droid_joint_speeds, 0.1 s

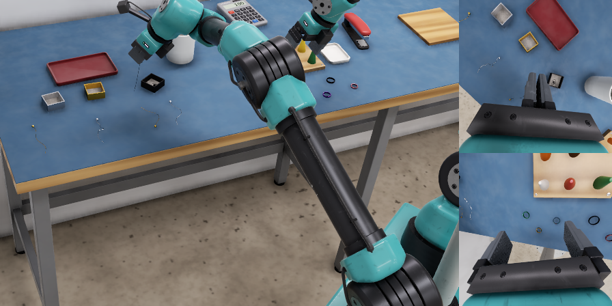R joints 9 19 114 -17 27 -157, 570 -395 136, 34 14 -93, -32 -91 -26, 94. L joints -28 62 63 -54 47 -112, 844 -65 150, 55 10 -83, 18 -98 0, 4. Camera -116 1078 1162, 38 -65 -66, -81 -57 9

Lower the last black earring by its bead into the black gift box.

[0.00, 0.00, 0.00, 0.01, 0.00, -0.01, 0.00, -0.13, 0.35, -0.74, 0.55, 0.08, -0.90, 1.00]
